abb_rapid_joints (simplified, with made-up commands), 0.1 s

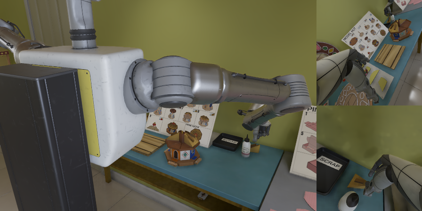R joints 64 55 -96 76 41 -34 86, 778 -366 72, 2 7 -100, 97 -23 0, 7, tips 17 34 122, 18 67 124, 7 47 80, -11 44 72. L joints 99 101 -135 130 57 -14 29, 497 403 222, 0 0 -100, -82 57 0, 104, tips 9 10 133, 25 -112 135, 6 -113 135, -11 -113 131. Torso joints 773. Base. Camera -395 -486 650, 81 48 -33, 50 -86 -3
T_ROB_R: MoveAbsJ [63.6,54.7,-95.6,75.7,41.1,-33.7,85.7], v10, fine, tool0;
T_ROB_R: g_MoveTo 6.9;
T_ROB_R: Set_thumb [16.9,33.9,122.5];
T_ROB_R: Set_index [18.4,67.3,123.7];
T_ROB_R: Set_middle [6.9,46.7,80.1];
T_ROB_R: Set_ring [-10.6,43.6,71.8];
T_ROB_L: MoveAbsJ [99.2,100.6,-134.8,129.7,57.5,-14.2,29.1], v10, fine, tool0;
T_ROB_L: g_MoveTo 103.7;
T_ROB_L: Set_thumb [8.8,10.0,133.1];
T_ROB_L: Set_index [24.9,-112.4,134.9];
T_ROB_L: Set_middle [6.5,-112.6,135.3];
T_ROB_L: Set_ring [-11.4,-113.2,131.3];
Set_torso [773.2];
Set_base [0.0,0.0,0.0];

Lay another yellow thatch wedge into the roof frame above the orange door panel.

T_ROB_R: MoveAbsJ [63.2,54.3,-95.4,75.2,40.7,-33.6,86.0], v20, fine, tool0;
T_ROB_R: g_MoveTo 6.8;
T_ROB_R: Set_thumb [17.1,33.6,122.6];
T_ROB_R: Set_index [18.3,67.0,123.7];
T_ROB_R: Set_middle [7.0,47.2,79.6];
T_ROB_R: Set_ring [-10.6,43.6,71.9];
T_ROB_L: MoveAbsJ [99.2,100.5,-134.8,129.7,57.6,-14.2,29.1], v10, fine, tool0;
T_ROB_L: Set_thumb [8.8,9.9,133.1];
Set_base [0.0,-0.1,0.0];
